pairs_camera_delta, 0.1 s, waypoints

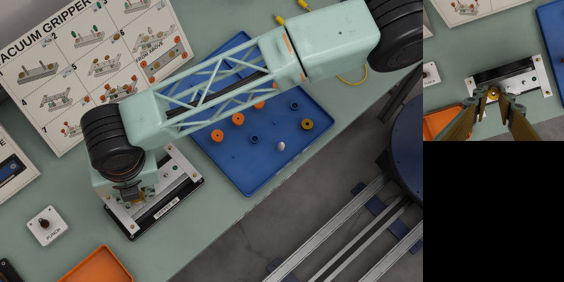R -162 115 1241, 0 36 93, 97 -24 10, 26. Base. Camera 1301, 0 -36 -93

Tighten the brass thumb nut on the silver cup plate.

position x=+1 y=+0 z=-2 rotation rx=+0.0 ry=+13.3 rz=+34.3 grip=-11 | base forward=+0 left=+0 turn_left=+0.0
